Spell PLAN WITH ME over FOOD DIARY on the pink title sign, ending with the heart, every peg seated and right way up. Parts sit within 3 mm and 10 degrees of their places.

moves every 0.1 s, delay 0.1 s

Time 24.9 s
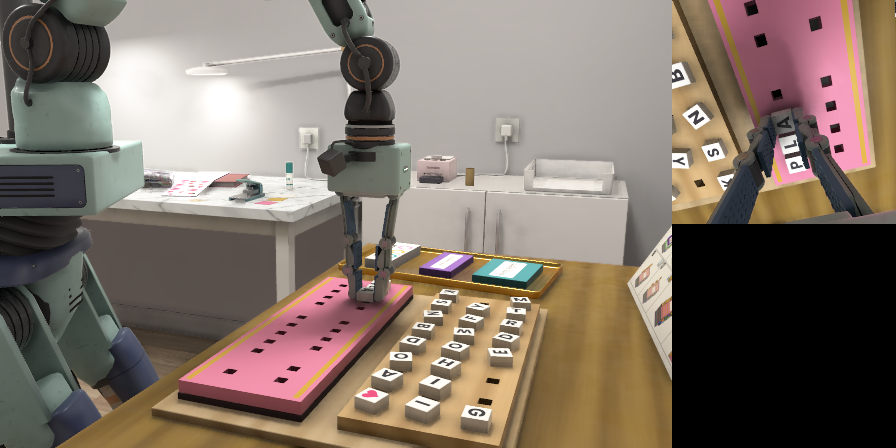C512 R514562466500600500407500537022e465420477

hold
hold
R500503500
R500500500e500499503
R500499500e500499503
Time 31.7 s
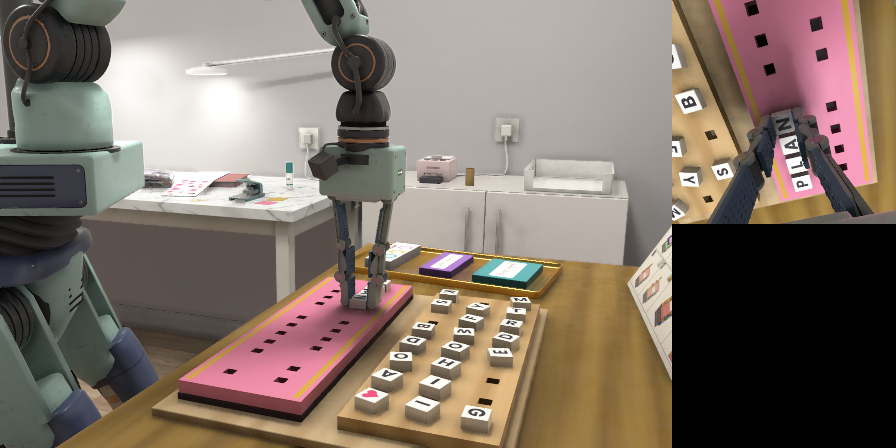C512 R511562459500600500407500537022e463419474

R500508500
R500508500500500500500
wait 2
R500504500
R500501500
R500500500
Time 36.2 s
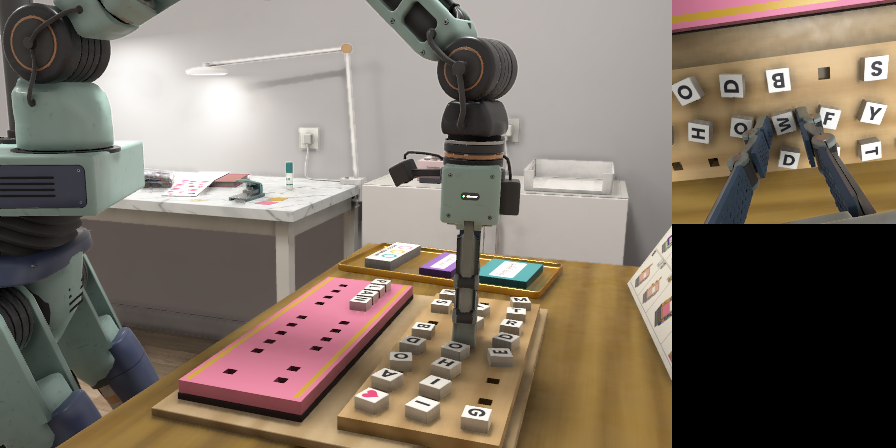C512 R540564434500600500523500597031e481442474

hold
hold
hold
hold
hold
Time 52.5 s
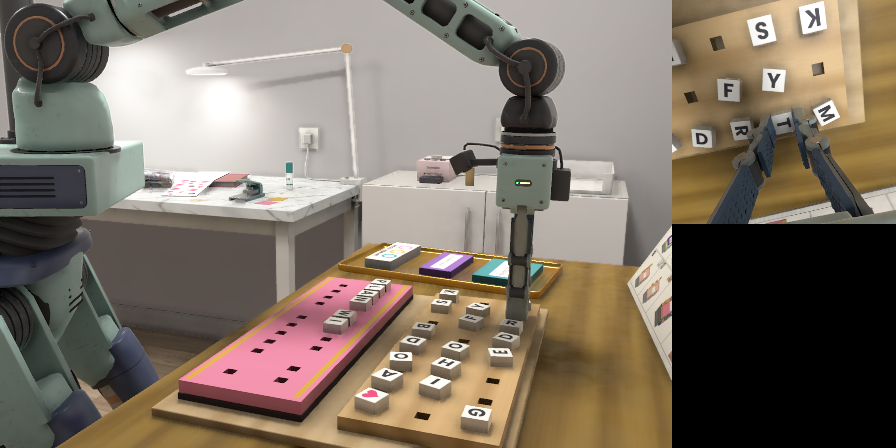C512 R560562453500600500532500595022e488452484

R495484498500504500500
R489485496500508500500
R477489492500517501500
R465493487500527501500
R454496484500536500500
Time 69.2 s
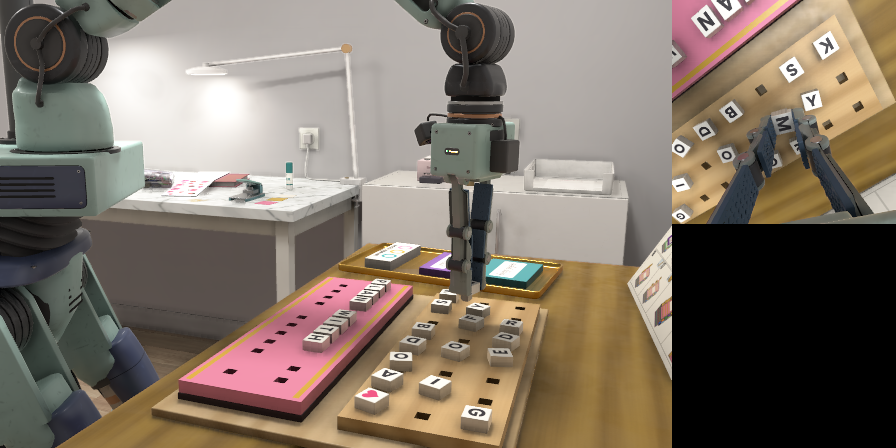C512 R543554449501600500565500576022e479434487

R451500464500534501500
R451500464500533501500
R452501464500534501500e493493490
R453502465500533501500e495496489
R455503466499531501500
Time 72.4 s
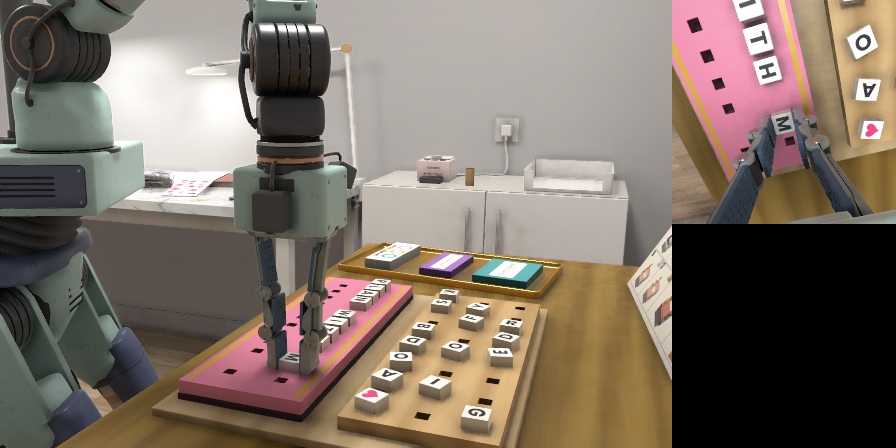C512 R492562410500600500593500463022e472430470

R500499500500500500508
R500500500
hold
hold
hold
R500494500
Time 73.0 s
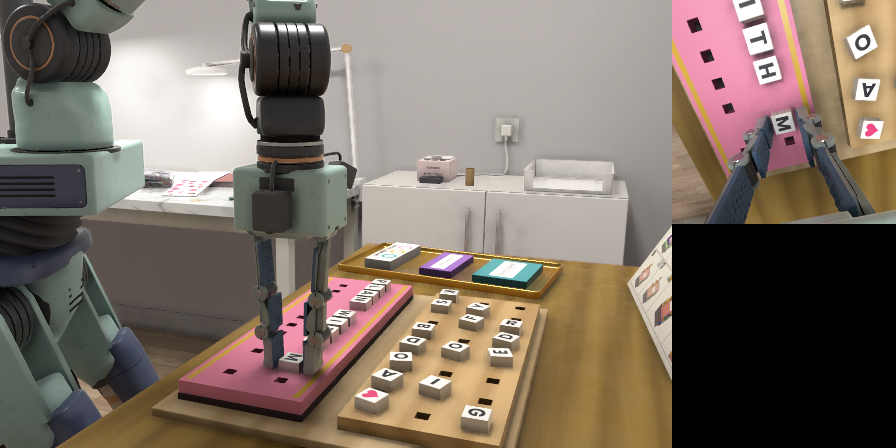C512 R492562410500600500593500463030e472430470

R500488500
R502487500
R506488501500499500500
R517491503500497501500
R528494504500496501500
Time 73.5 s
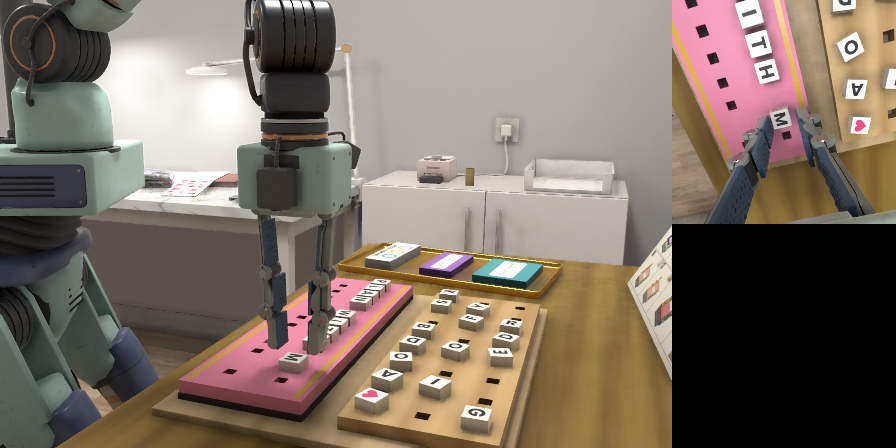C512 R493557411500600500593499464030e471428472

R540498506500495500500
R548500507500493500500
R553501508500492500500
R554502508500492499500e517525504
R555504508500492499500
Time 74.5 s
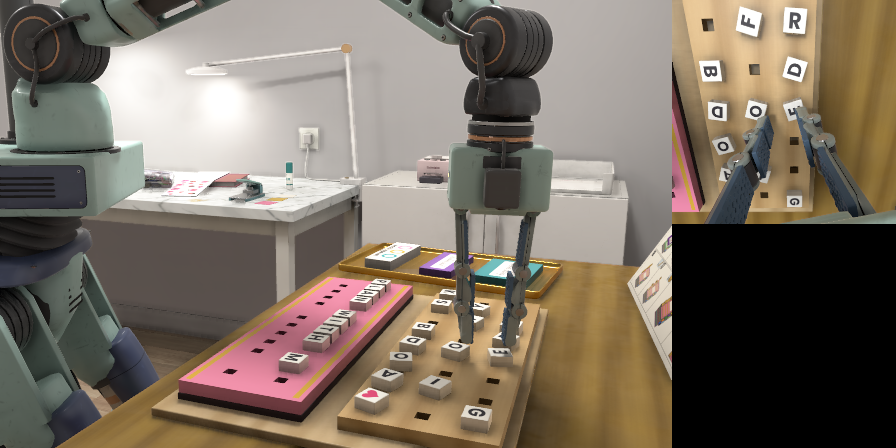C512 R544558418499600500599501488030e486452474

R506502501
R502501500
hold
hold
R500506500
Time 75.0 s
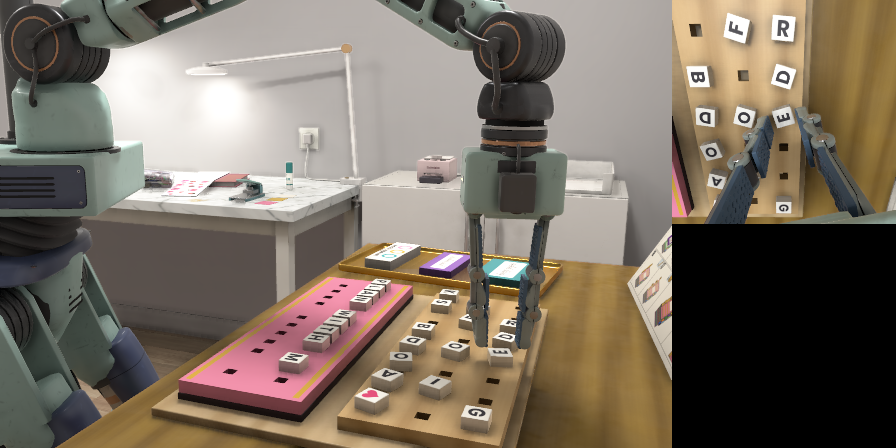C512 R546559419500600500599500489030e487455473

R500512500
R500512500
R500509500
hold
hold
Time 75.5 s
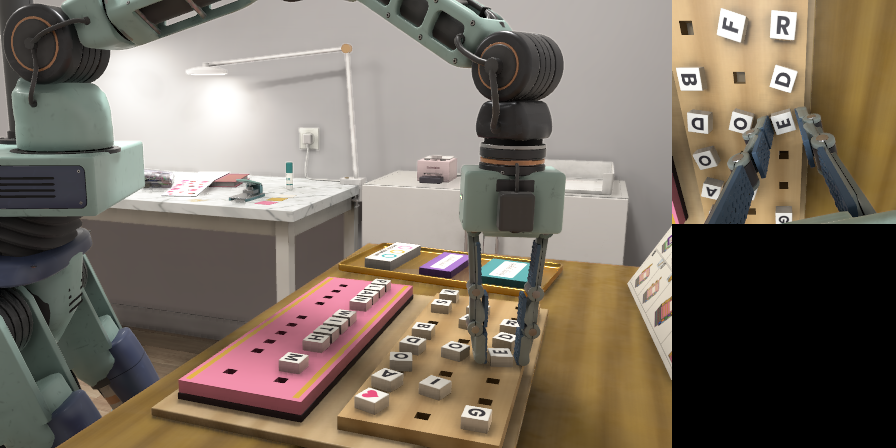C512 R546564419500600500599500489030e488457473

hold
R500500500500500500484
hold
hold
hold
hold
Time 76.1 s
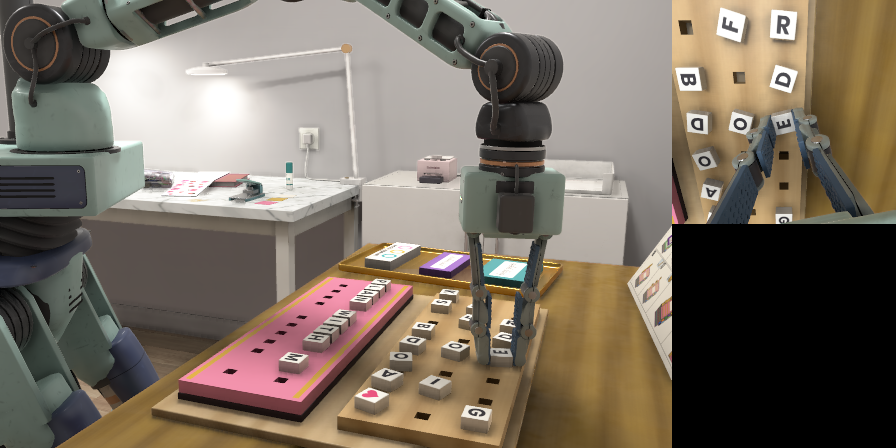C512 R546564419500600500599500489022e488457473

hold
hold
hold
R500496500500505500500
R500492500500509500500
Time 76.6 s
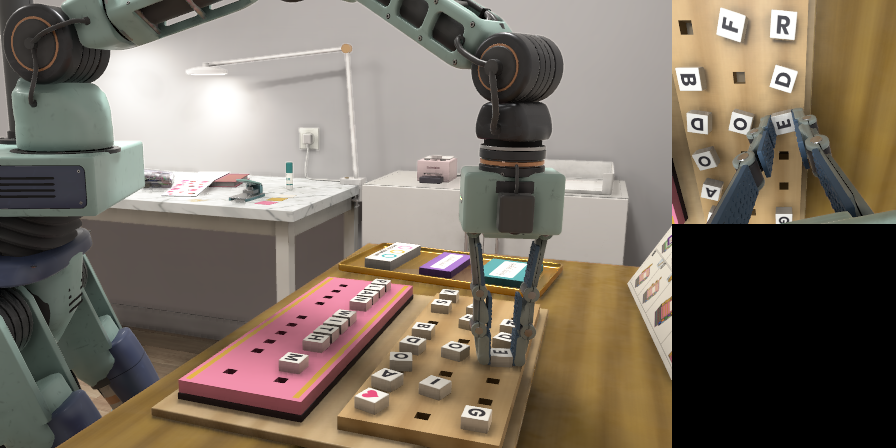C512 R546564419500600500599500488022e488457473

R500488500500507500500
R499485500500502500500
R497484499500496500500
R494485498500491500500
R488489497500483500500
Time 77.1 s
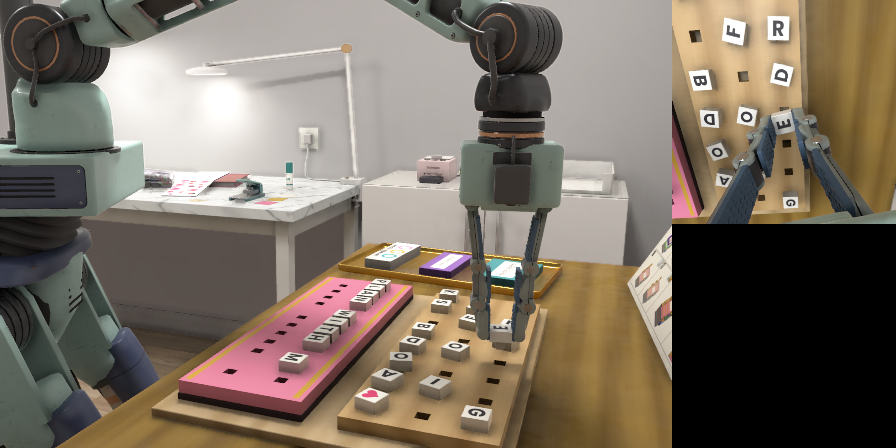C512 R546556418500600500599500485022e486453474

R482492496500473500500
R476496494500464501500
R472499493500458501500e488480493
R470500493501456500500e486480491
R470500493501455500500
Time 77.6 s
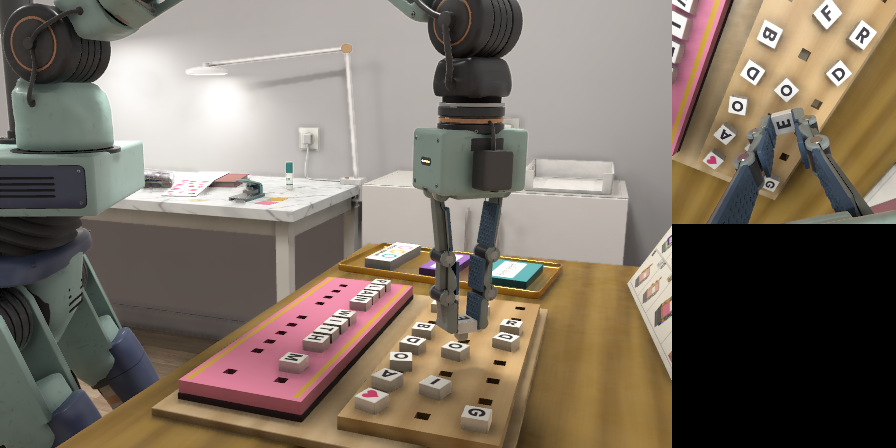C512 R534554415500600500590500545022e481443472

R470500492500455500500
R471500492500456501500
R471500493500456501500
R471500493501456500500
R470500492501455500500
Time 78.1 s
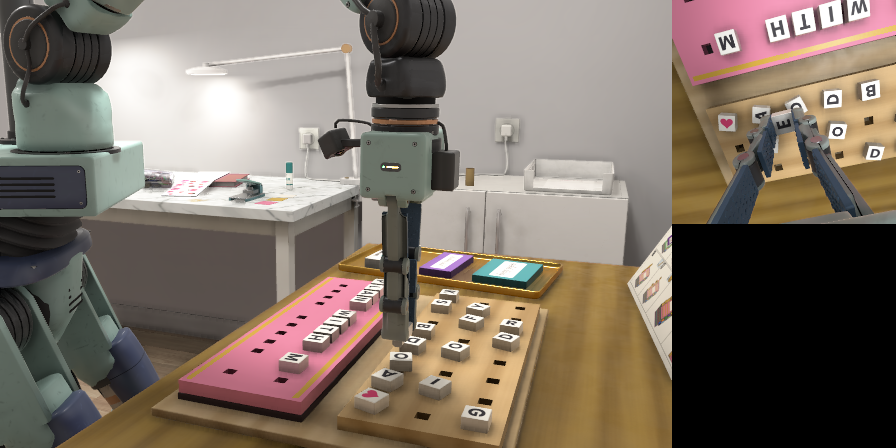C512 R517554411500600500525500597022e471432465

R471500492500456500500
R471500493500455500500
R471500493500455500500
R471502492501456500500
R472503493501458500500
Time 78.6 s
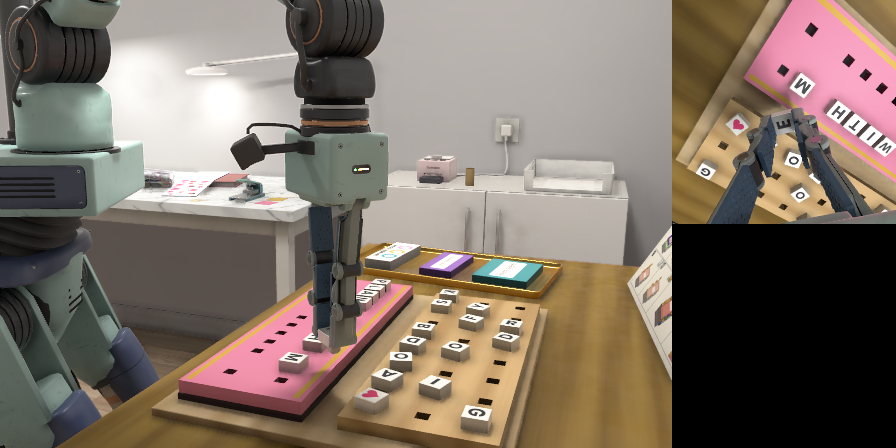C512 R501554407500600500444500583022e458424456

R475503494500463500500
R480503495500469500500
R486502497500478500500
R493502498500488500500
R497501499
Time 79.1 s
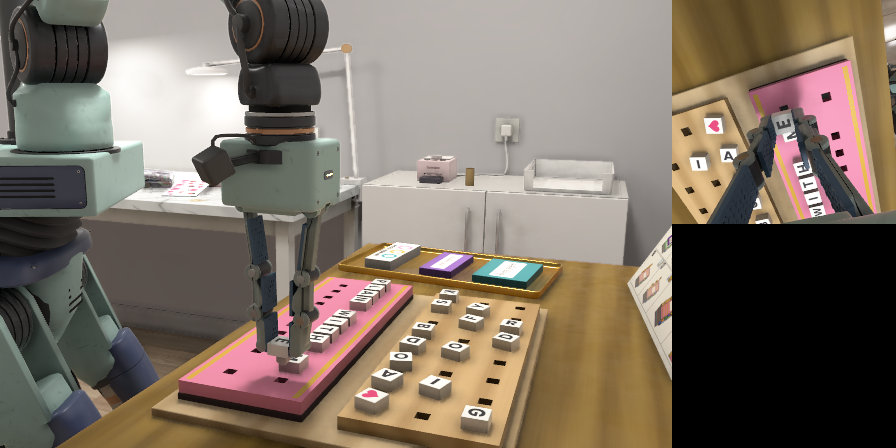C512 R490556404500600500408500539022e448422448

hold
hold
R500505500500500500500
R501511499
R501511499
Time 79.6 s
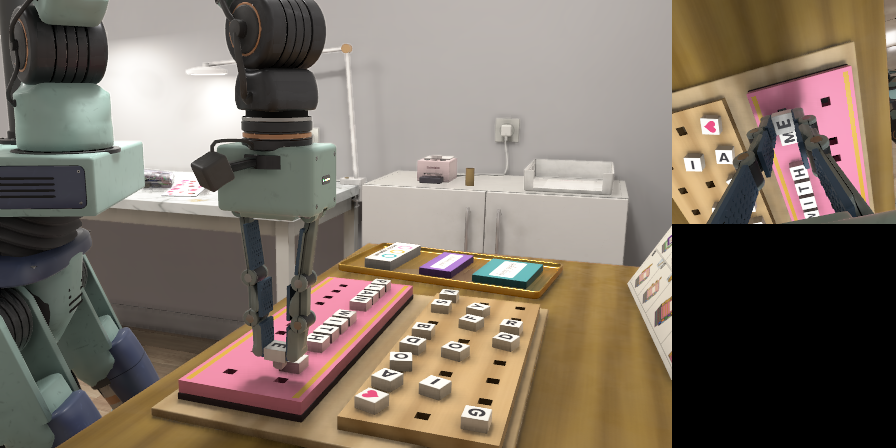C512 R489557404500600500407500537022e448422448

R500508500
R500508500
R500509500
R500509500
R500510500e506505499
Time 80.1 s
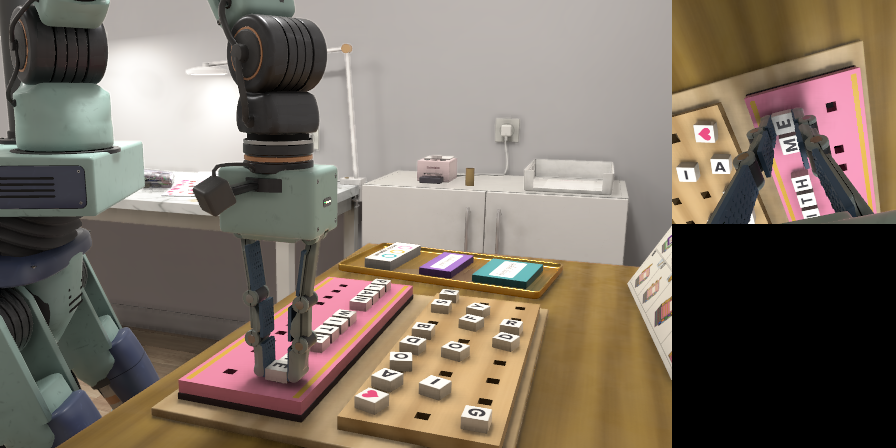C512 R490562404500600500407500537022e449425446

hold
hold
hold
R500503500
R500500500
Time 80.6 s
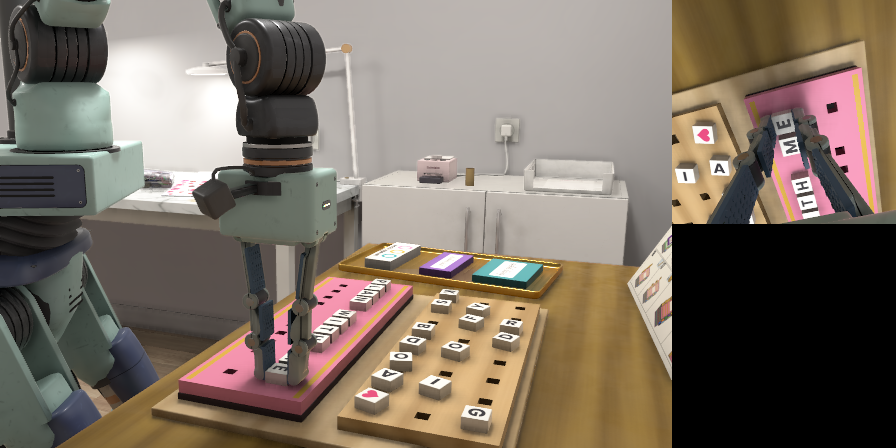C512 R490562404501600499407501537022e450425446

R500499500
hold
hold
R500499500500500500510
R500500500
hold
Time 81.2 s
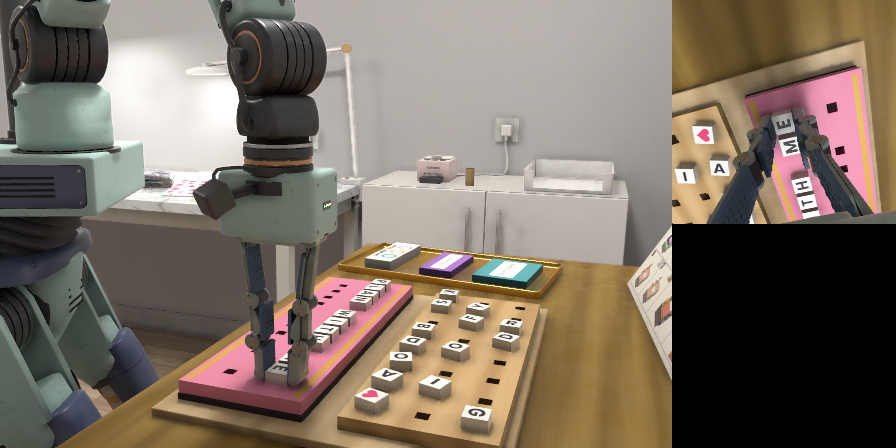C512 R490562404500600500407500537022e450425446

hold
hold
hold
R500494500
R500489501
R502487502
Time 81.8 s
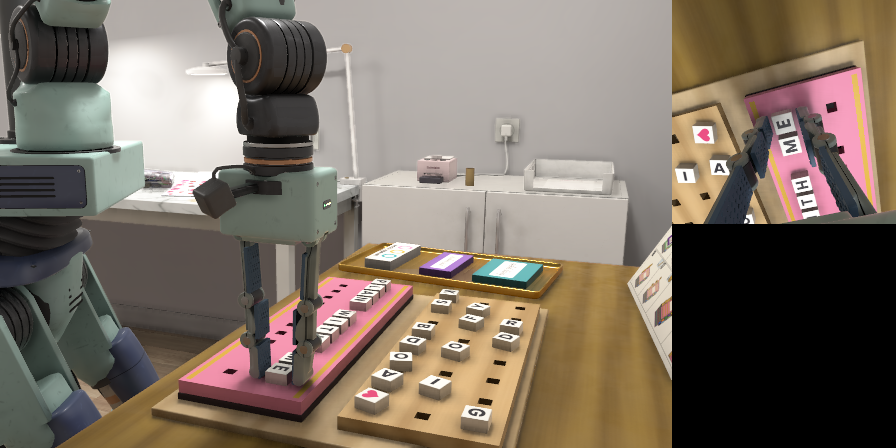C512 R490561404500600500407500537032e450425446

R505488504
R513491510500502500500
R523494517500503500500
R533497525500504501500
R539499530500506501500
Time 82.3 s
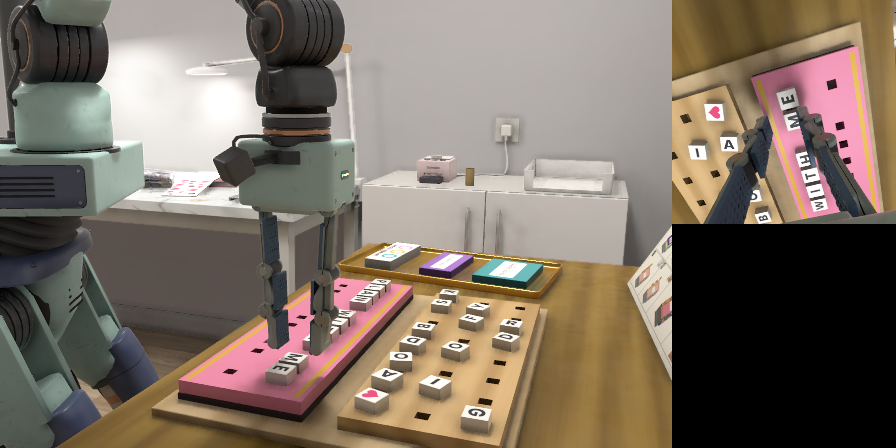C512 R495556409501600500408501539032e451422451

R543500533500506500500
R543501534500506500500
R545501535500507499500
R545502534500507499500
R545504534500506500500
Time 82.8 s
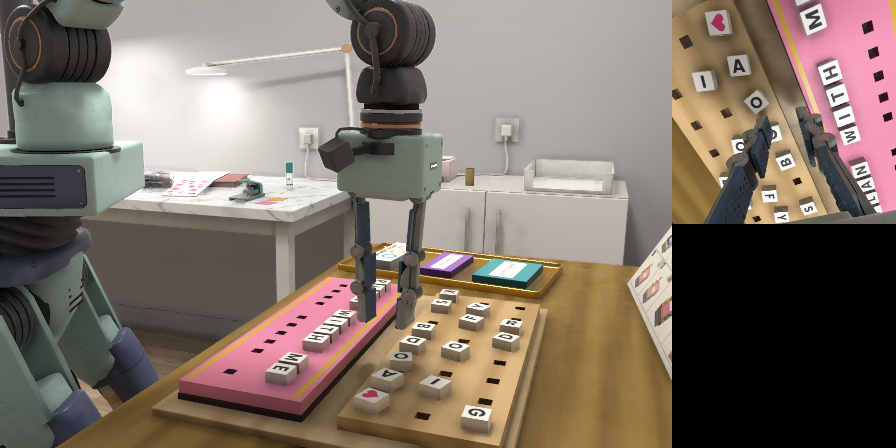C512 R519556427500600500413500550032e464426461

R543506533500506500500
R538506529500505499500
R530505524500504499500
R520504516500503499500
R511503508
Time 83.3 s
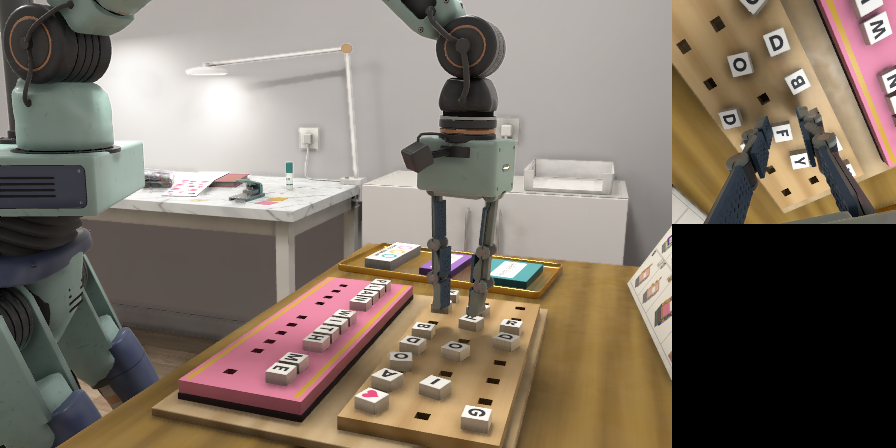C512 R541558444500600500419500558032e476435471

R505501503
hold
hold
hold
R500507500500501500500
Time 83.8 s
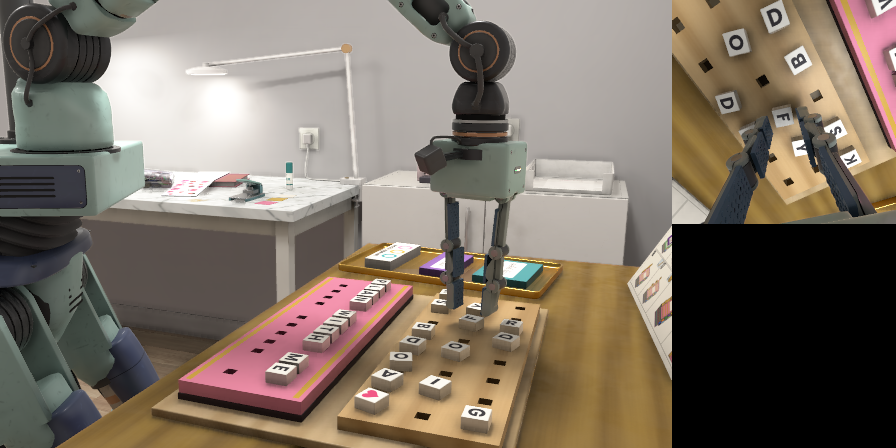C512 R544559446500600500420500559032e478437472

R501513500
R501512500
R501507500
R500504500
hold
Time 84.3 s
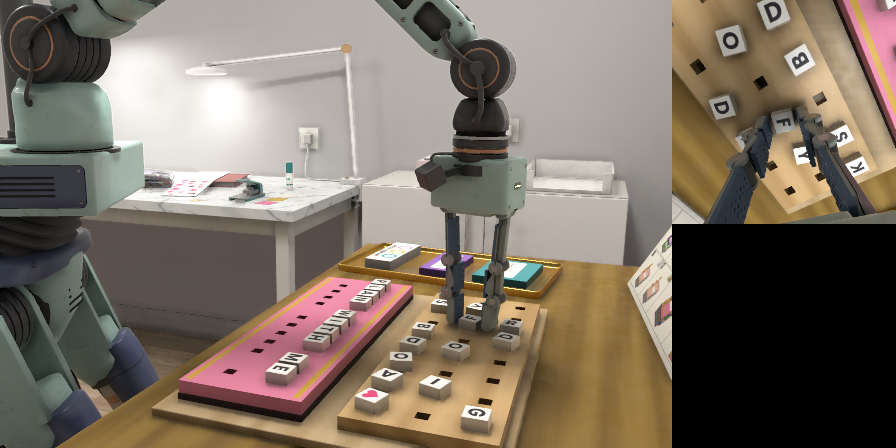C512 R544564446500600500420500560032e479440471

hold
R500500500500500500482
hold
hold
hold
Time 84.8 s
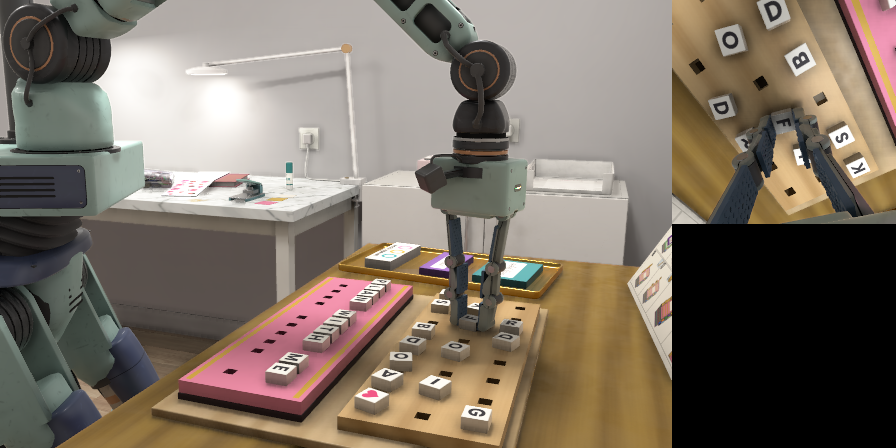C512 R544564446500600500420500560023e479440471

hold
hold
hold
hold
R500496500500495500500
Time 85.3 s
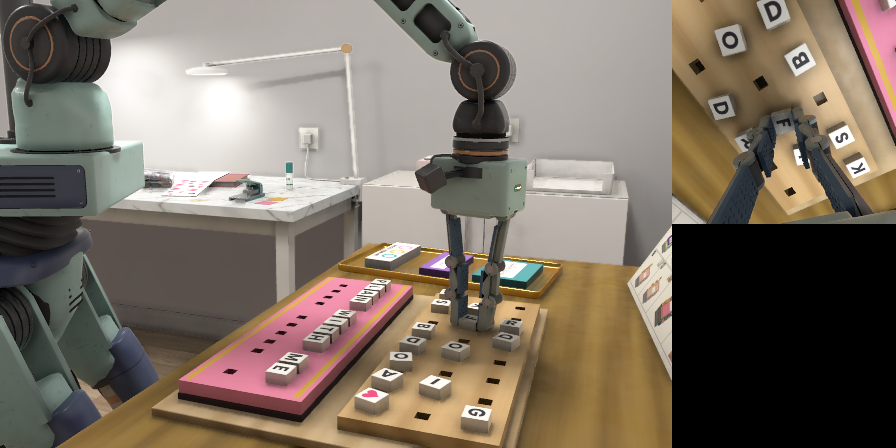C512 R544564446500600500420500560022e479440471

R500492500500491500500
R500488500501494500500
R499485500
R498484501500503500500e496490507
R496485504500508500500
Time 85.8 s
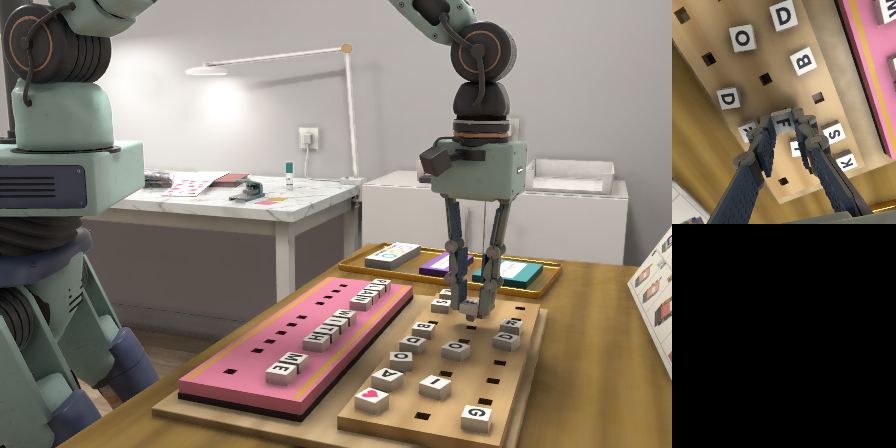C512 R544558446500600500416500554022e477437471

R492489509500518500500
R487493512500528501500
R484496516500535501500
R482499519500540501500
R480500520499544501500
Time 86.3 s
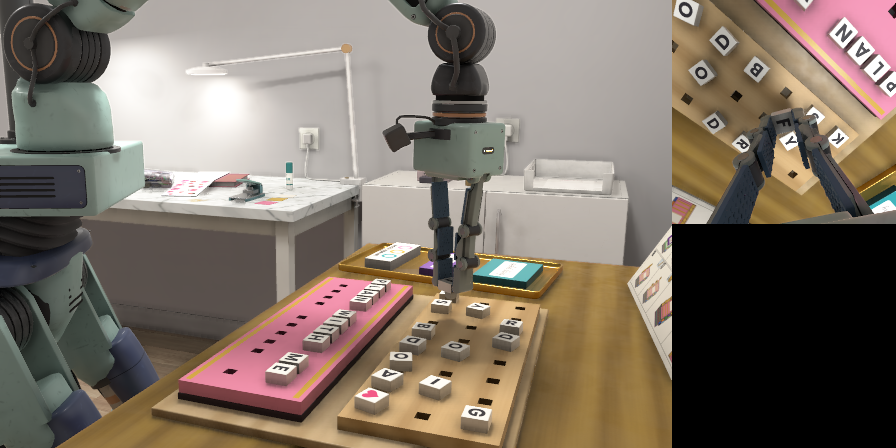C512 R538554452500600500450500587022e475430478

R479500519499544501500
R479500520500544500500
R480500519500544500500
R480500520500545501500
R480500520500544501500
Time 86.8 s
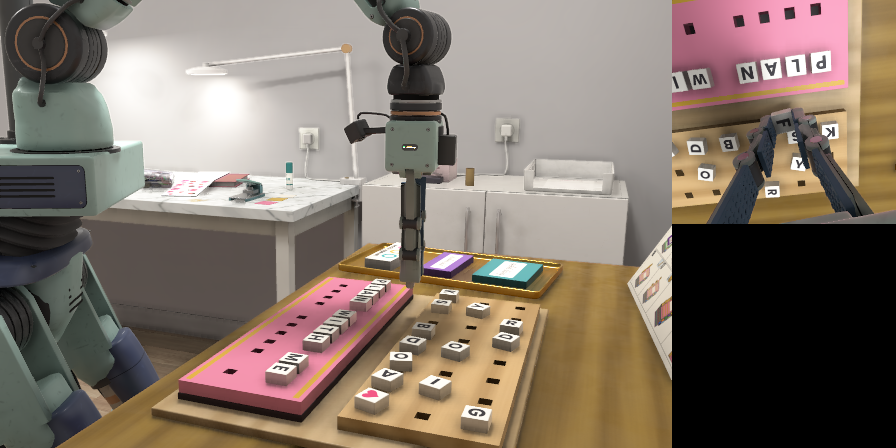C512 R527554463500600500532500595022e471423492

R480500519500544501500e493493527
R480500519500544501500e493494527
R479501520500544501500e492495526
R480502520500544500500
R480502520499544500500
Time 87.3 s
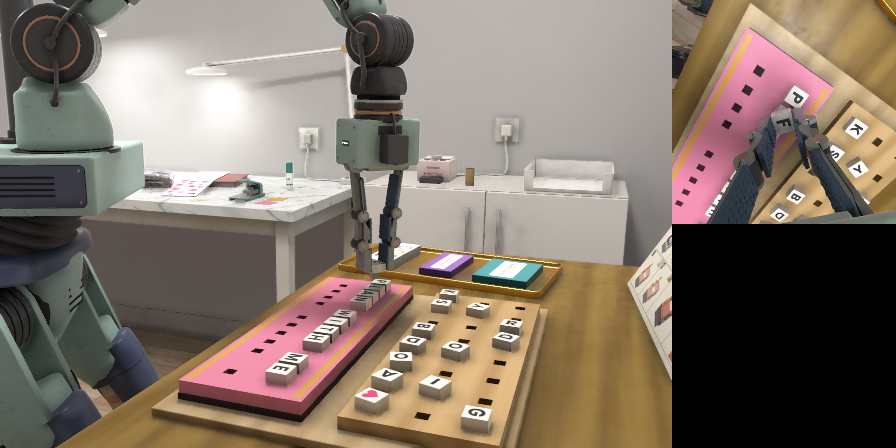C512 R515554474500600500592500538022e467419506

R480503519499542501500
R483503517500538501500
R486503514500532501500
R490503509500521500500
R494502505500511500500
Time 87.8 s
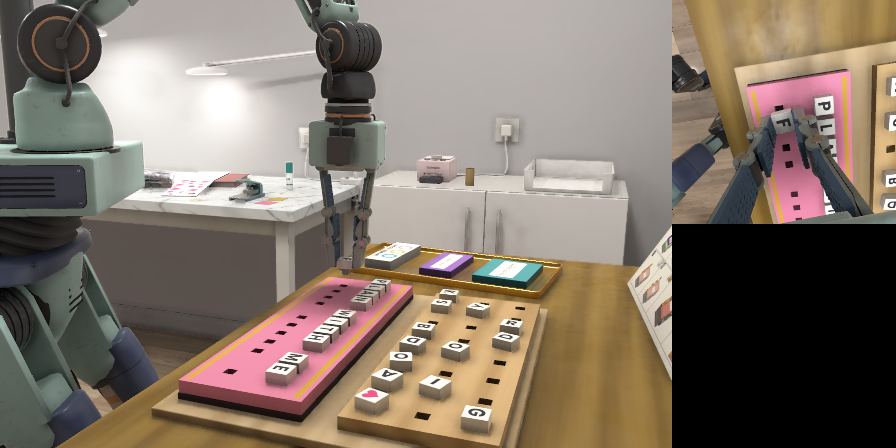C512 R506555483500600500595500470022e463418518

R498501501500505500500
R500500500
hold
hold
R501505500
R501510500
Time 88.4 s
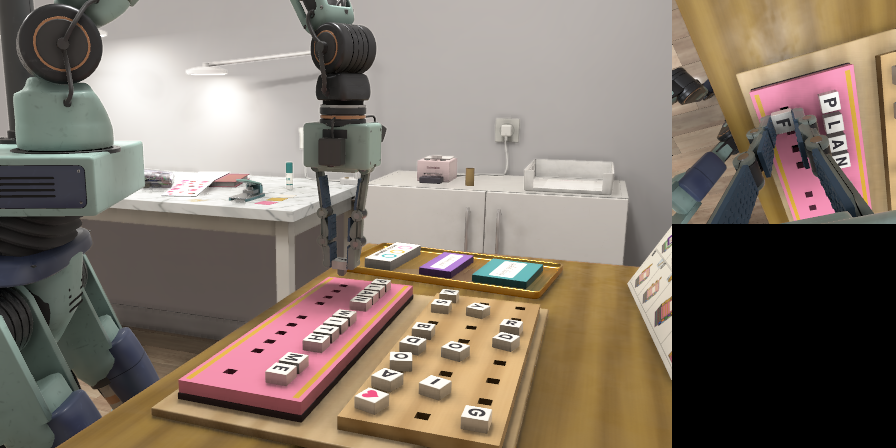C512 R505556484500600500593500464022e462418519

R501511499
R501509500
R500508500
R500508500
R500509500
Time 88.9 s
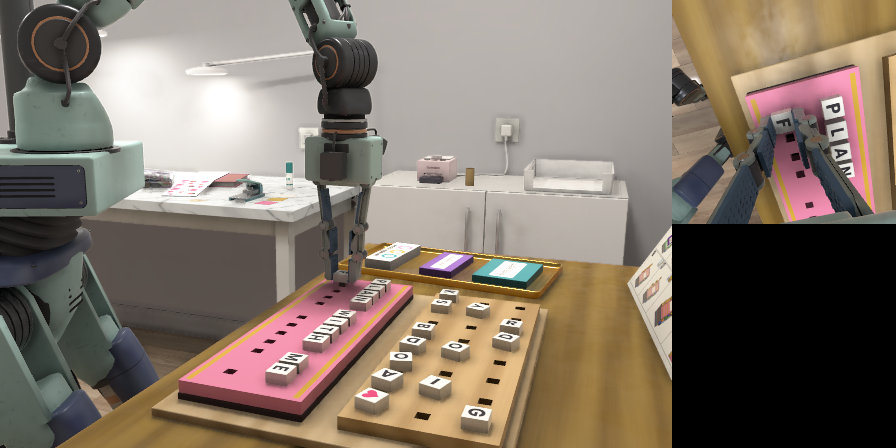C512 R506561484500600500593500464022e465421518

R500510500
R500507500
R500507500
hold
hold
R500503500
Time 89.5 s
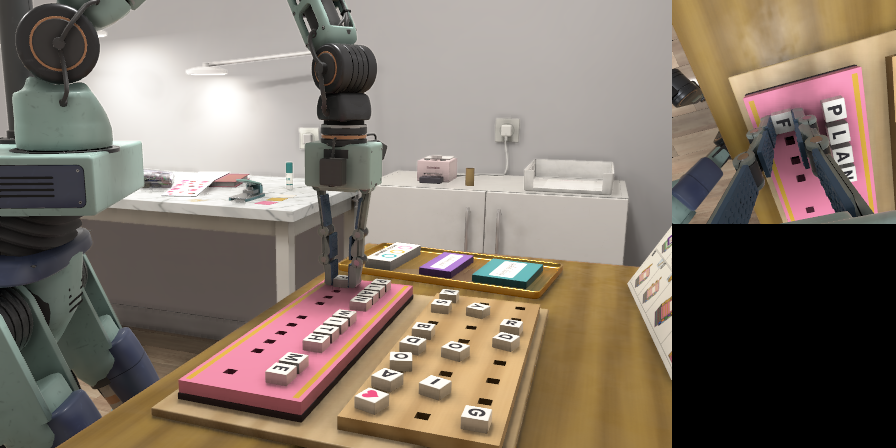C512 R506562484500600500593500464022e467422518

R500500500
hold
hold
hold
R500500500500500500510
hold
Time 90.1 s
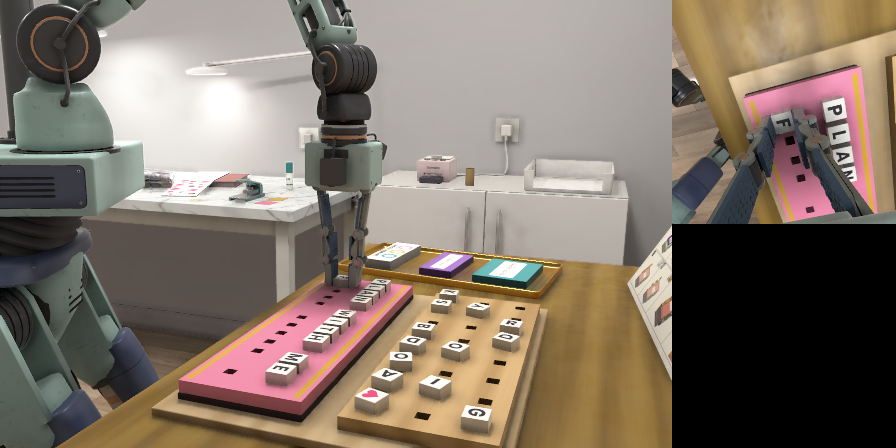C512 R506562484500600500593500464022e466421518

hold
hold
hold
hold
R500494500
R500489500
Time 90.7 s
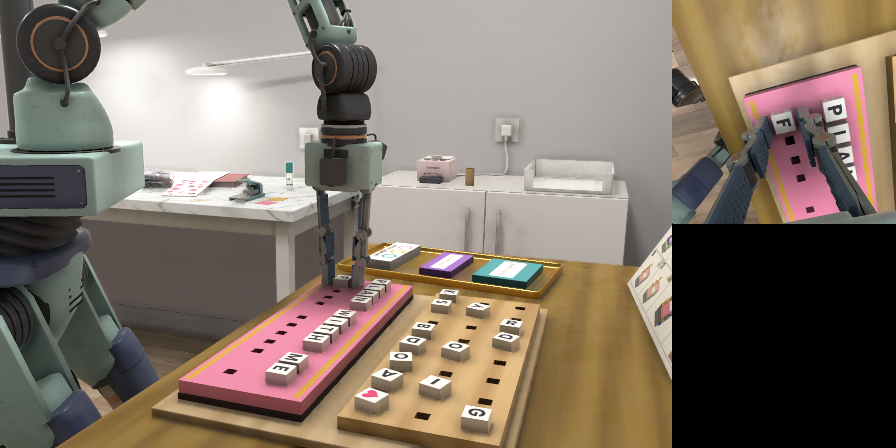C512 R506562484500600500593500464032e466421518

R501487498
R502488494
R507491485500502500500
R513495475500504500500
R518498463500505501500
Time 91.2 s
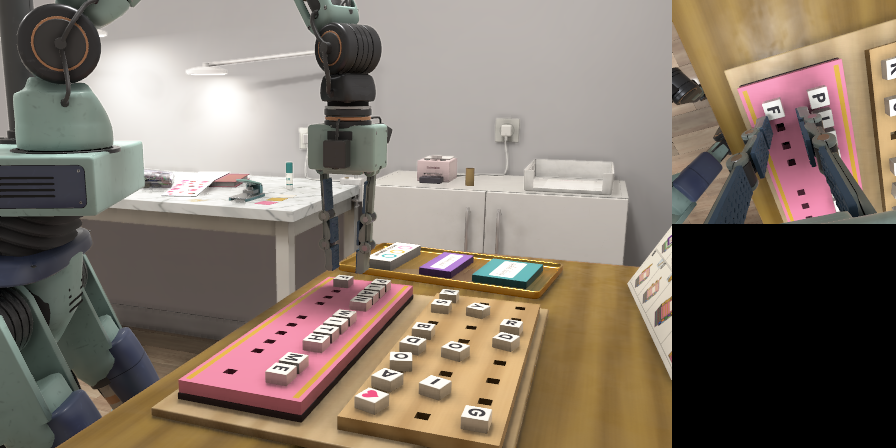C512 R508556479500600500592500462032e464419517

R522499455500505500500e522517482
R524500451500506500500
R525500450500507500500
R525501449500507499500
R525502450500506499500
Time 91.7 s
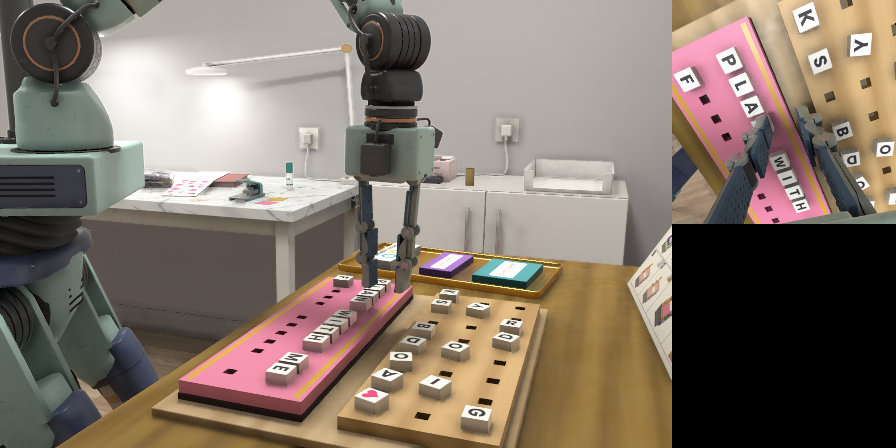C512 R520555454499600500587501452032e475428506

R525504451499506499500
R524506452499506499500
R520506457500505499500
R517506464500504499500
R512504477499503499500
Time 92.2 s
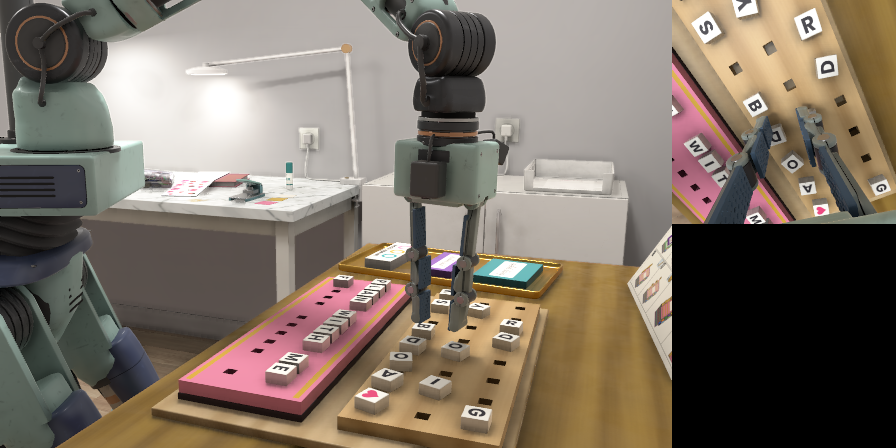C512 R532558428499600501582501443032e485443488

R507502488
R503501495
hold
R500500500500500500500
hold
hold
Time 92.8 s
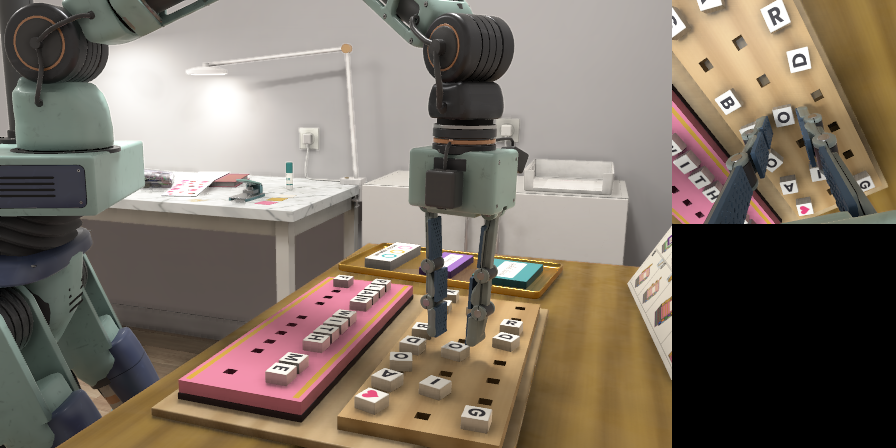C512 R535559423500600500581500441032e486448483

R500507500500501500500
R500512501
R500512500500501500500
R500508500
R500505500
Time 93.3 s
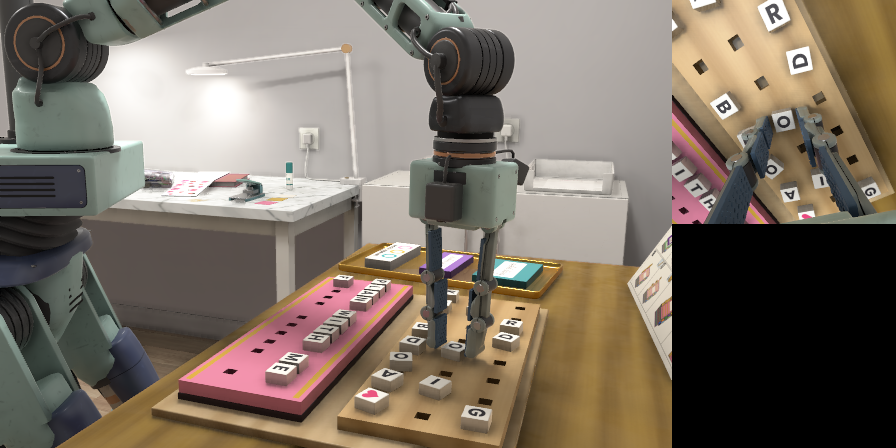C512 R535563423500600500580500440032e487450482

hold
hold
R499500500500500500482
hold
hold
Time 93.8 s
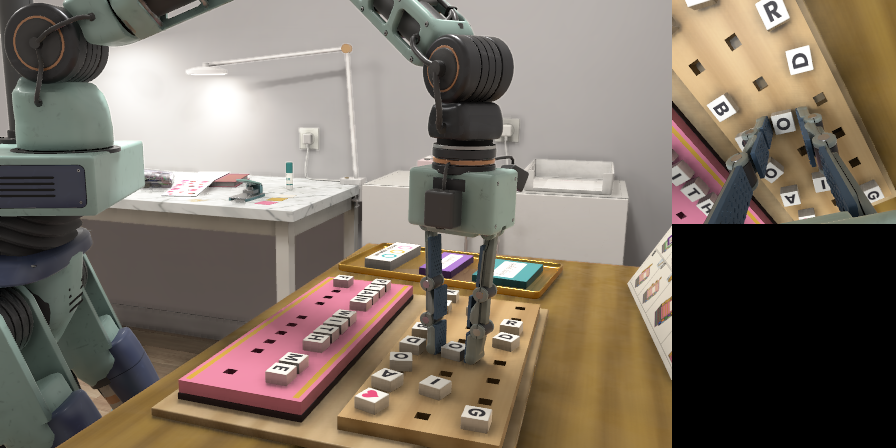C512 R535564423500600500580500440031e487451482

hold
hold
hold
hold
hold
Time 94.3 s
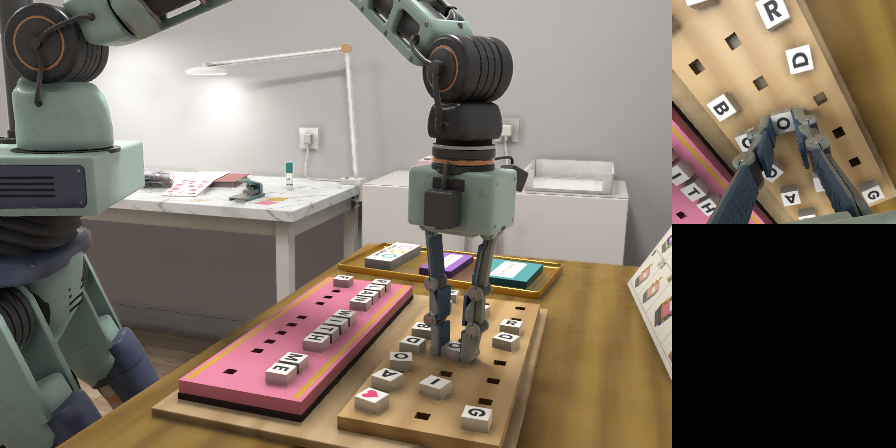C512 R535564423500600500580500440022e487451482

R500496501500495500500
R500492501500491500500
R500487500500493500500
R500485501
R498484504
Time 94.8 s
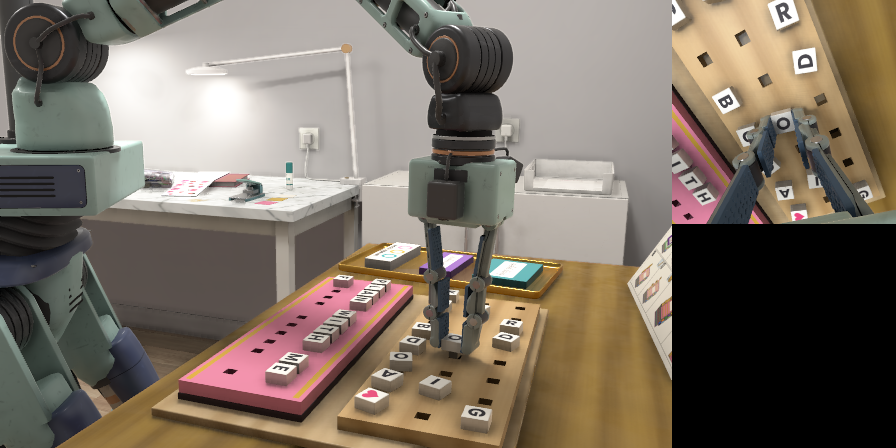C512 R535562423500600500584500446022e486448482

R494486510500499500500e496488512
R488488521500498500500
R481492532500497500500
R474496542500496501500
R471499548500495501500
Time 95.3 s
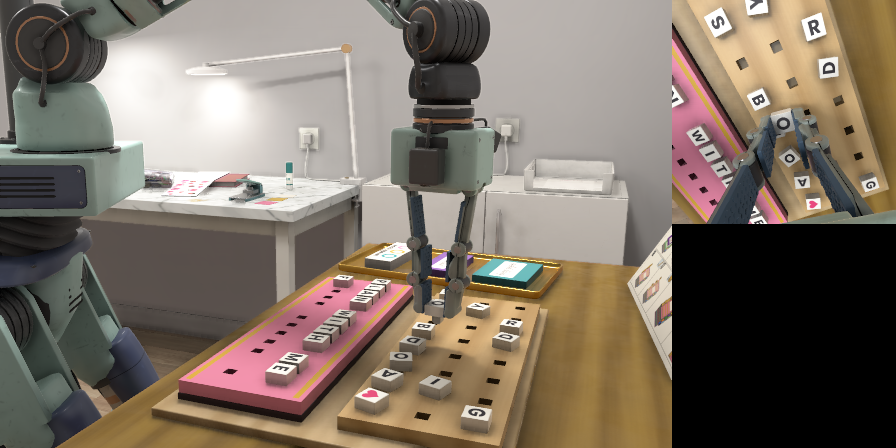C512 R530554432501600500586499450022e482438491

R470501551500495501500
R469501551501495501500
R469502552501495501500
R469503551501495501500e478481527
R473503544500496501500
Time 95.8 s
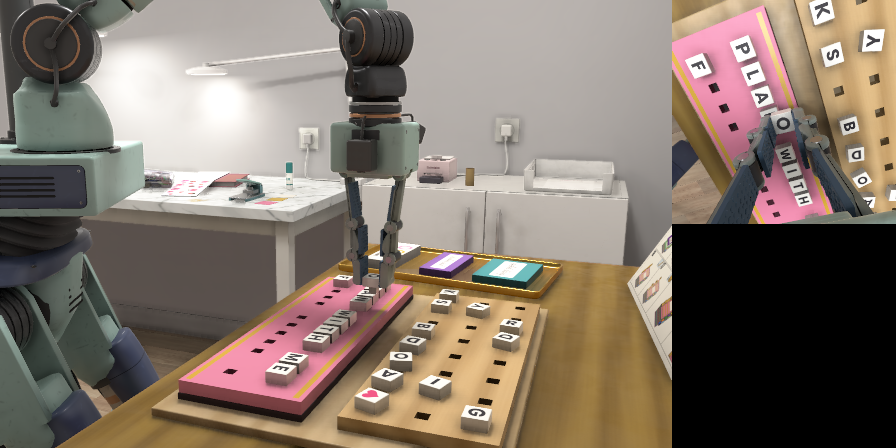C512 R513554460501600500591499458022e471423507

R478503535500497501500
R485503524501498501500
R493502513501498500500
R498501505
R499500501
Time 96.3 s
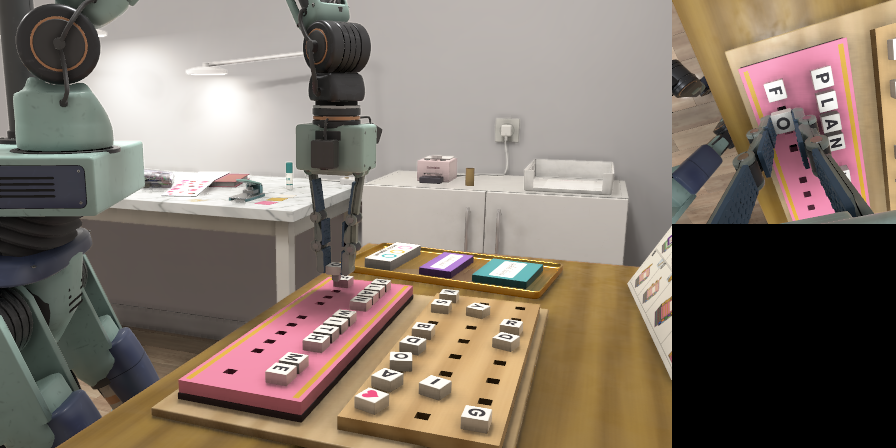C512 R503556477500600500593500464022e463418515

hold
hold
R501505500
R502510499
R501511499
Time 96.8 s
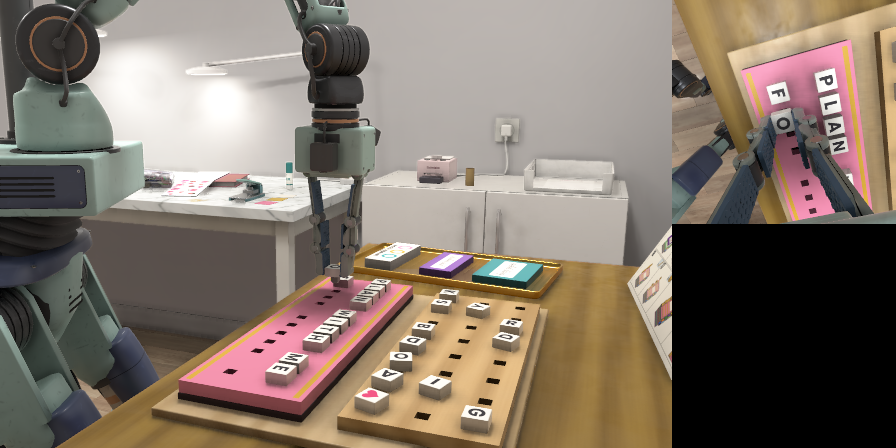C512 R503557477500600500593500464022e463418515

R500509500
R500508500500501500500
R500508499
R500509500500500500500
R500510500
